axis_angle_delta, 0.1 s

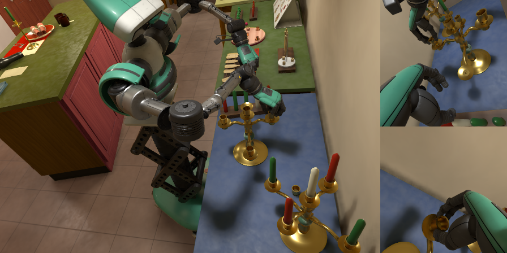R 508 -62 252, 0 1 -100, 99 -14 0, 22, tips 16 28 125, 25 65 126, 6 66 126, -10 42 56, -22 42 51. L 399 166 274, 0 1 -100, -50 87 1, 42, tips 16 -18 124, 23 -75 125, 6 -75 125, -10 -40 66, -21 -39 60. Base. Camera 503 -862 1022, -29 65 -70, 96 20 -22

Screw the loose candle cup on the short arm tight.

right position: -0.1 -0.1 -0.2; rotation: -0.02 0.00 -1.00 29.0; gripper: 0.8; thumb: 0.2 1.6 -0.4; index: -0.2 -1.0 -0.3; middle: 0.0 -0.8 -0.2; ring: -0.1 0.1 -0.1; little: 0.0 0.0 0.0
left position: 0.0 0.0 0.0; rotation: -0.01 -0.53 -0.85 0.1; thumb: 0.0 0.0 0.0; index: 0.0 0.0 0.0; ring: 0.0 0.0 0.0; little: 0.0 0.0 0.0
base: 0.0 0.0 0.0
